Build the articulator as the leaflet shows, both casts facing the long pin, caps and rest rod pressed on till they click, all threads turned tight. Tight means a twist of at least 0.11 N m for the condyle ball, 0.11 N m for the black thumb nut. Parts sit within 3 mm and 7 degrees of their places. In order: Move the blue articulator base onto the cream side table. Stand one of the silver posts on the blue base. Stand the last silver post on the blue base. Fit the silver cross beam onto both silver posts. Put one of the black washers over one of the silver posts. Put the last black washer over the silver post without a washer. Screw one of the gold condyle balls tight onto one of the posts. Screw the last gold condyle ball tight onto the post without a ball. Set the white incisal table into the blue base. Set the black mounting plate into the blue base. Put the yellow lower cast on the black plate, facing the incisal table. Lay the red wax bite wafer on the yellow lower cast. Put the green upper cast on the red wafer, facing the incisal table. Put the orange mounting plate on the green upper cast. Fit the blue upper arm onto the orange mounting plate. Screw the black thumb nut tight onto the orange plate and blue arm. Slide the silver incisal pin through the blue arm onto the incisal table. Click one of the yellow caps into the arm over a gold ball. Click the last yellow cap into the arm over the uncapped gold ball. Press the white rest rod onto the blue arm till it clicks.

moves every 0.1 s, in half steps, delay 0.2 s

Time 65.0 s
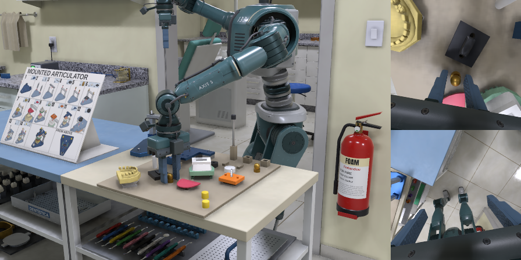C515 R468535706499600500492500600110e491493777 L481614537501600499577500564030e547526549

hold
hold
hold
hold
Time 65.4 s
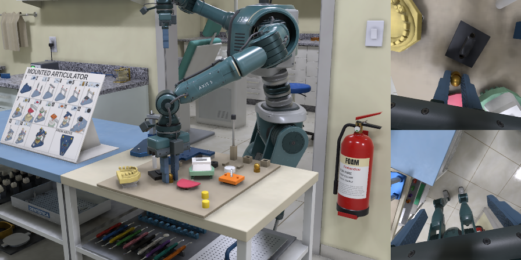C515 R468535706499600500492500600110e491493777 L481614537501600498577500564019e547526549

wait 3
L498478506500494500500
L497458518500488500500
L490450545502478501500
L485452571500470500500
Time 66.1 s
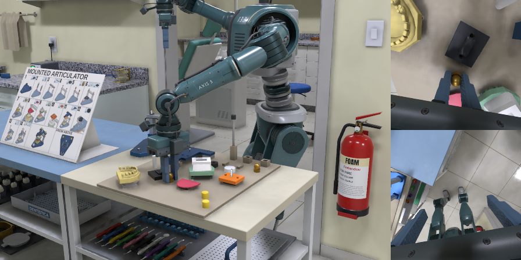C515 R468535706499600500492500600110e491493777 L481612537501600499576500565018e547526549

L481460588500466500500
L479468596500464500500
L478474598502464499500
L479474596502464499500e465490506
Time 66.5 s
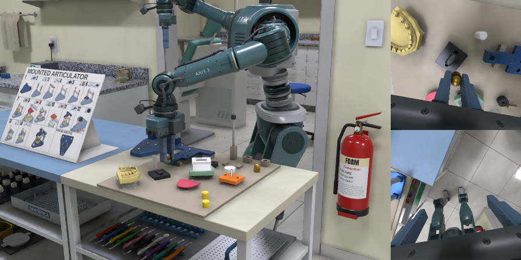C515 R468535706499600500492500600110e491493777 L478602550500600498561501579018e549524549

L478474598500464500500e460488509
L478474598500464500500e453490511
L478476598501464498500
L479474596502464499500
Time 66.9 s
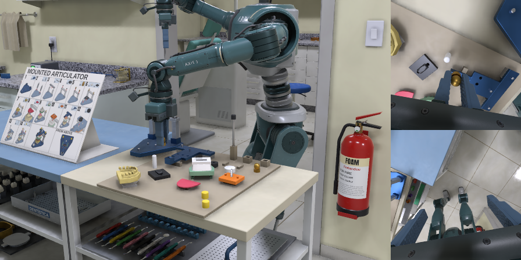C515 R468535706499600500492500600110e491493777 L473597571500600499538501592018e542522550

L479474596502464501500
L481474597500464500500
L478474598500464500500e435484534
L478474598500464500500e434486538
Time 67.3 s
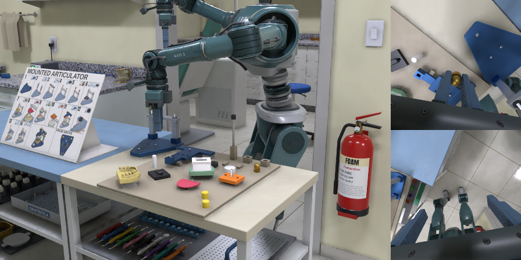C515 R468535706499600500492500600110e491493777 L468591592501600499513501599018e531521554

L479474596500464500500e437488541
L479474596500464500500
L479476596500464500500
L479480594502466501500
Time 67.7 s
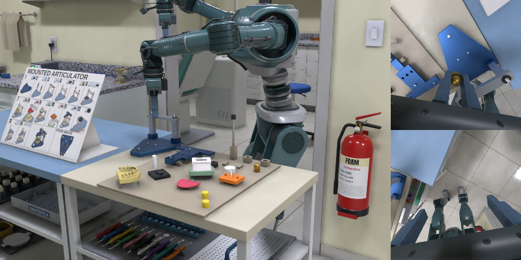C515 R468535706499600500492500600110e491493777 L464586613501600499486501599018e516518562

L485496575502472501500
L489510551500478500500
L492510525500488500500
hold
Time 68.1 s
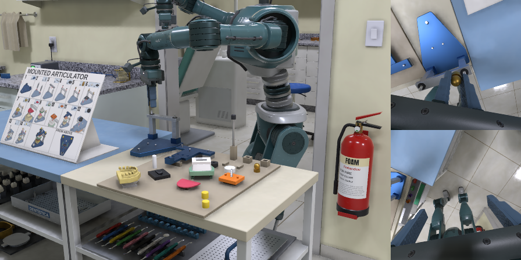C515 R468535706499600500492500600110e491493777 L459582632501600499463501593018e504517574

L500500500
hold
hold
L500504500
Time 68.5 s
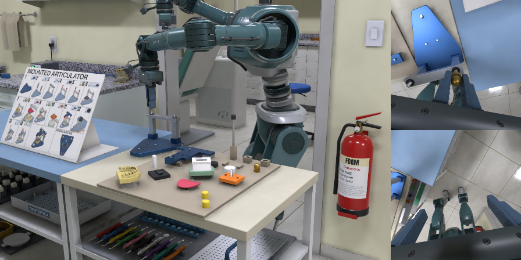C515 R468535706499600500492500600110e491493777 L458583636501600499458501591018e502518576

L500510500502500501500
L500512500
L501512498
L501512498
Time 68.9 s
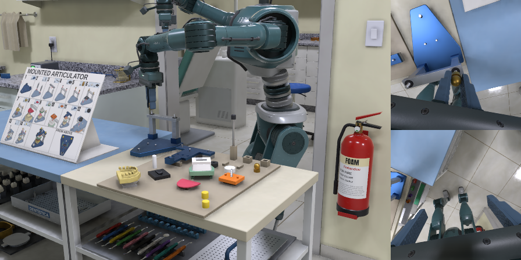C515 R468535706499600500492500600110e491493777 L458585636501600500458500591018e502518576

L500512500e500498500
L500514500
L500512500
L500508500
